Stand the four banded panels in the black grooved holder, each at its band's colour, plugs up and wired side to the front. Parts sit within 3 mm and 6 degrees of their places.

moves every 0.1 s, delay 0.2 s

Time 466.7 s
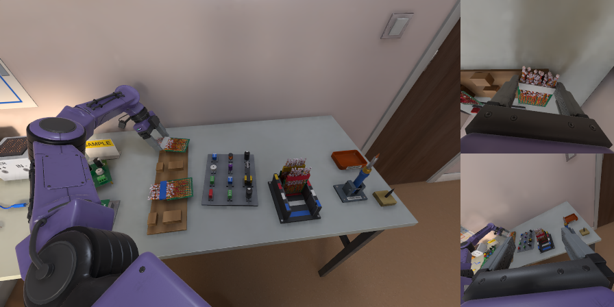C546 R586542272482535592595530507094e610576159 L427645407538592495512501599073e406573330 E535546

L501508502501500500494
hold
L501502502
L500492502
L506479499502501502500
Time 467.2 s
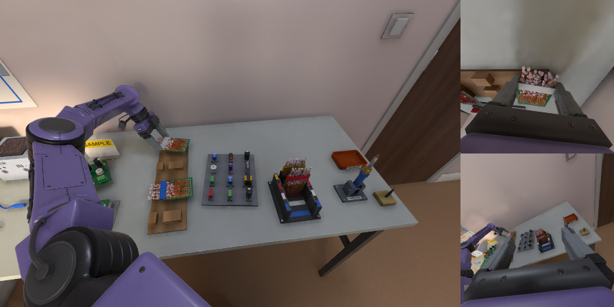C546 R586542272482535592595530507094e610576159 L427645407538592494513501599071e406573330 E535546

L515465491502503504500
L527459479503507508500
L538462469504510511500
L546469464506513513500
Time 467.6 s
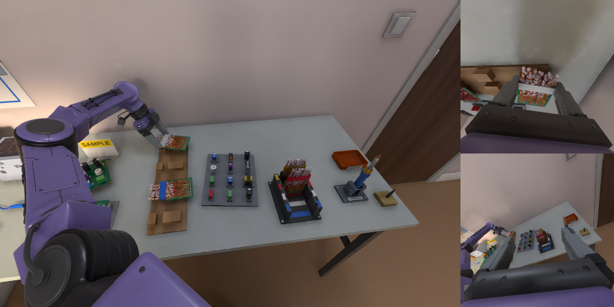C546 R586542272482535592595530507094e610576157 L430638405536593495514499599071e401571324 E535546

L550476461507515514500
L551480458508516514500
L551482456508516514500
L552484455509516514500
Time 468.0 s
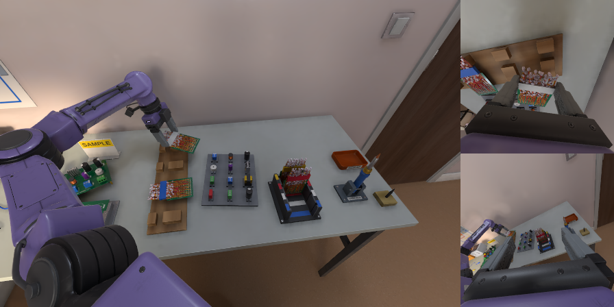C546 R586542272482535592595530507094e610576158 L444629393521598498529496596071e395574319 E535546

L552486455509517514500
L553488455510517514500
L553489456511517513500
L553489456512517512500e522476518
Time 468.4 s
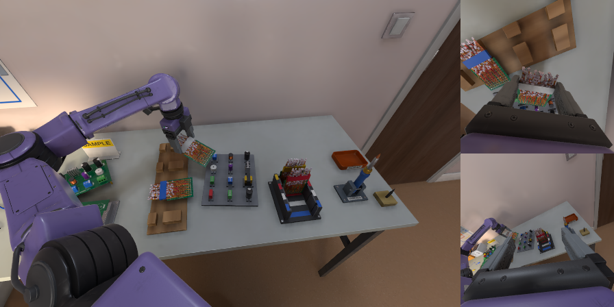C546 R586542272482535592595530507094e610576158 L461623379506600506547492588071e396572320 E535546

L553489457512518512500
L553489458513518512500
L553489460514517512500
L554488462515516511500
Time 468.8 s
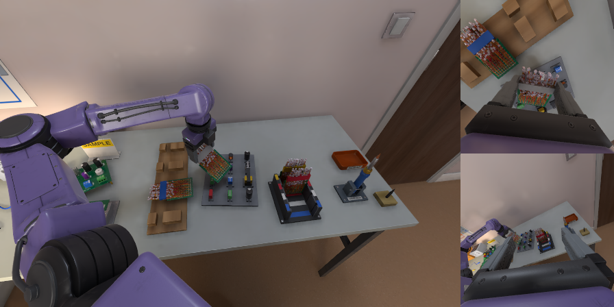C546 R586542272482535592595530507094e610576158 L478620365493598521564488576071e405563326 E535546

L553488464515516511500e561456518
L553488467516516510500e568458513
L553488469516516510500e573461507
L553488472517515510500e578463500
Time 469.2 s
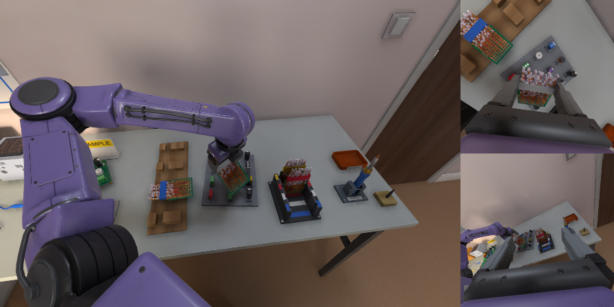C546 R586542272482535592595530507094e610576158 L496615352486591539579486560071e424548333 E535546

L553487474517515511500e580467493
L553488477518514511500e580472487
L554488480518514510500e579478480
L554490484519513510500e576484476
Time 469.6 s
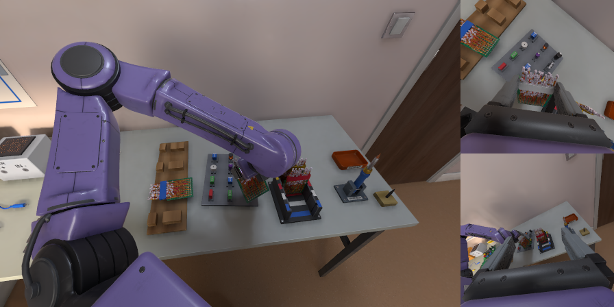C546 R586542272482535592595530507094e610576158 L513611343484579558589487543071e450536331 E535546

L554490487519513510500e572491472
L553491490519512511500e568497470
L553492492520511511500e563503469
L550494495519510510500
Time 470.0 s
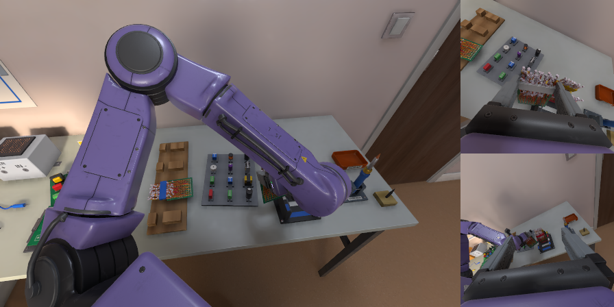C546 R586542272482535592595530507094e610576158 L531608338485563576596491527071e474532323 E535546

L545497498517509509500
L535501501513507507500
L522506502508504505500
L511509502
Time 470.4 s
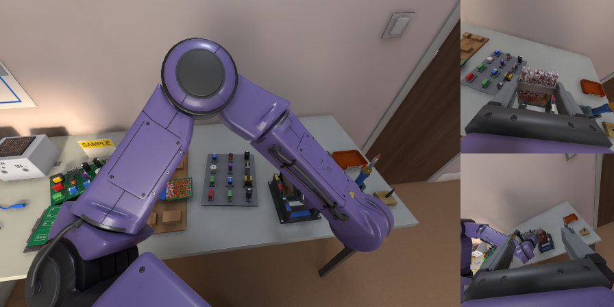C546 R586542272482535592595530507094e609576158 L547606336487544589599498515071e491535313 E535546

L505508501502501501500
L502505501
hold
hold
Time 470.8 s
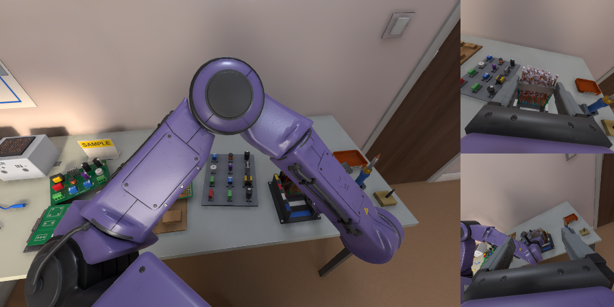C546 R586542272482535592595530507094e610576158 L551609336488539591599500512071e495538311 E535546

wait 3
L499496501
L498493502
L498492502
hold
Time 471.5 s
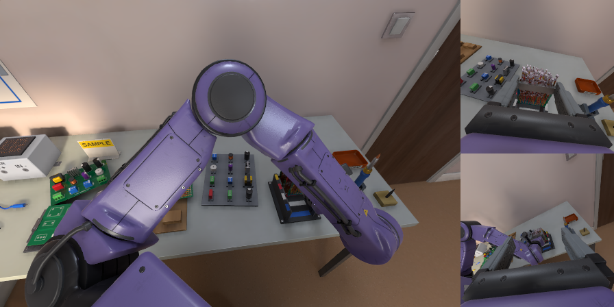C546 R586542272482535592595530507094e610576158 L551609337489539591599500512071e495537312 E535546

hold
L500499500
hold
hold
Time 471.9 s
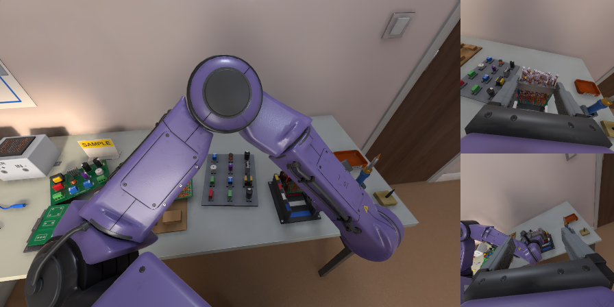C546 R586542272482535592595530507094e610576158 L551607337489539591599500512071e494536312 E535546

L500504500e502505503
L500508500500500501500
L500512500
L500514500
L500517500
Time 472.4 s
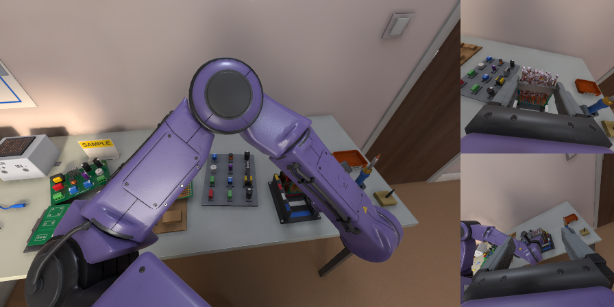C546 R586542272482535592595530507094e610576158 L551609337488539591599501513071e495538312 E535546

L500519500
L500521500
L500522500e508514502
L500522500e507515503
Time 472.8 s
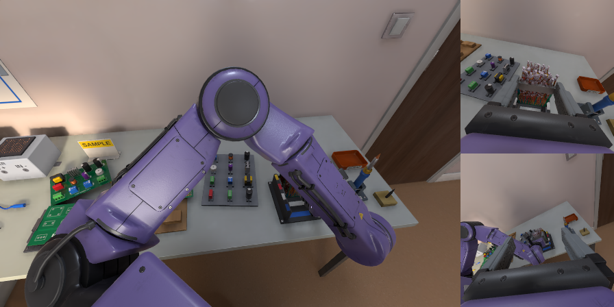C546 R586542272482535592595530507094e610576158 L551615337488539591599501513071e497541312 E535546

L500520500
L499517500
L499513500
hold
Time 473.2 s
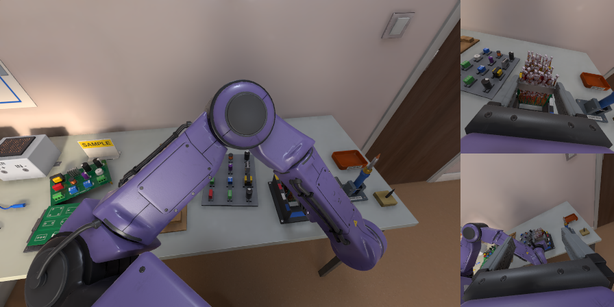C546 R586542272482535592595530507094e610576158 L551622337488539591599501513071e500545313 E535546

hold
L500501500
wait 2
L500500500500500500514
hold
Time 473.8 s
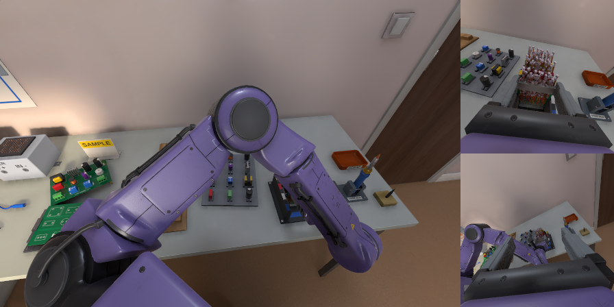C546 R586542272482535592595530507094e610576158 L551624337488539592599501512071e501547313 E535546

hold
hold
L500497496
L501492488
L498483482498498498500
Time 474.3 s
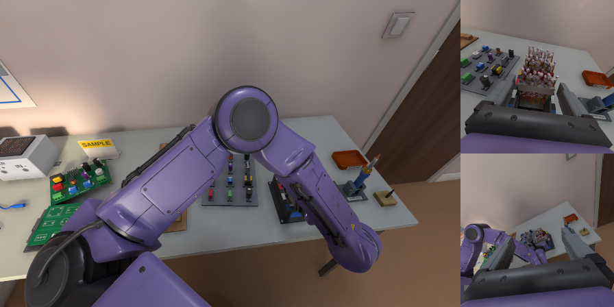C546 R586542272482535592595530507094e610576158 L551624337488539591599501512085e501546312 E535546

L490474480495496495500e487476496
L479468486491493491500e472469506
L468466496488491488500e458467516
L461468505486488487500e447469522
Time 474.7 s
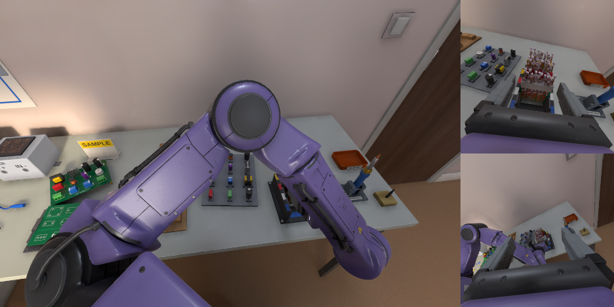C546 R586542272482535592595531507094e609576158 L549618332487542590599498515085e497540311 E535546

L458472510485487486500
L457476513484487486500
L457479513484486486500
L456482515484486487500e432493523
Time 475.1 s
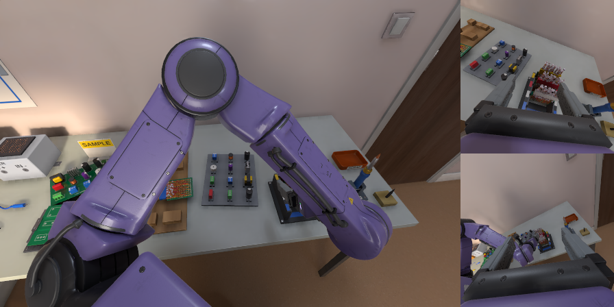C546 R586542272482535592595530507094e610576158 L538608333484557580595487528085e479530319 E535546

L456485515485486487500e431500521
L455488516485486487500e430506518
L455490516485485487500e429511514
L454493516485484487500e430515509
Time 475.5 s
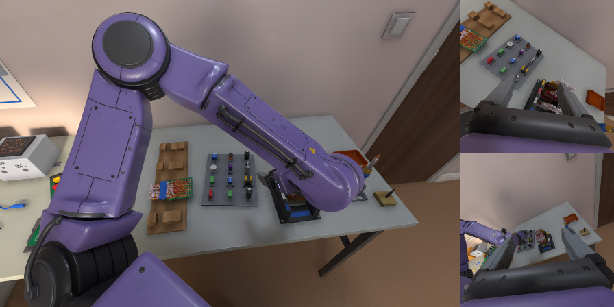C546 R586542272482535592595530507094e610576158 L524602338483573566587479544085e456529326 E535546

L454495516486484488500e431520506
L453498515486484488500
L453500515486484488500
L453503514486484488500
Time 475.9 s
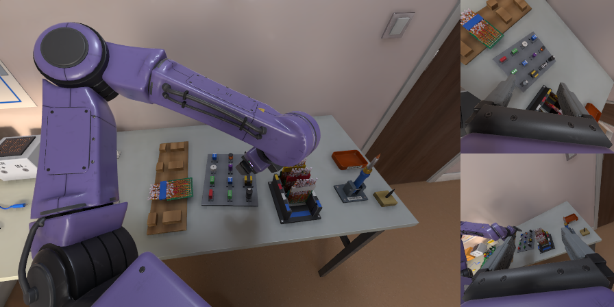C546 R586542272482535592595530507094e610576158 L509600343485585550575476562085e433535329 E535546

L452505513486484488500
L452508511487483488500
L451510510487483488500
L451512509488482488500
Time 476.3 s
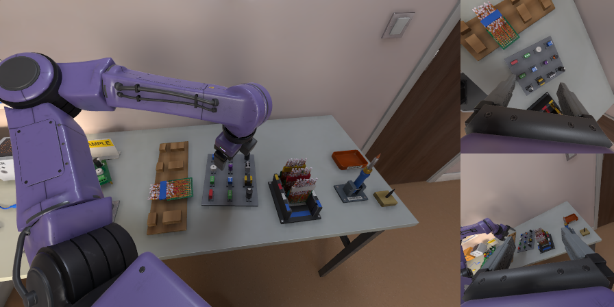C546 R586542272482535592595530507094e610576158 L493600348491594534559478578085e412547326 E535546

L450514508488482488500
L450517506489482488500
L450520504490482488500
L450523502490482488500e476580463
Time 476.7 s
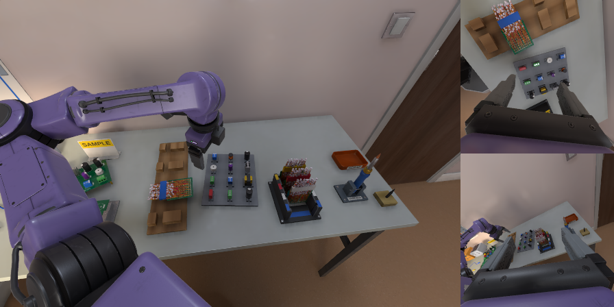C546 R586542272482535592595530507094e610576158 L477604351500598519539483590085e396569319 E535546

L449525501491481488500
L447527499491481488500
L447530496492481488500
L447532494493481487500e494551438
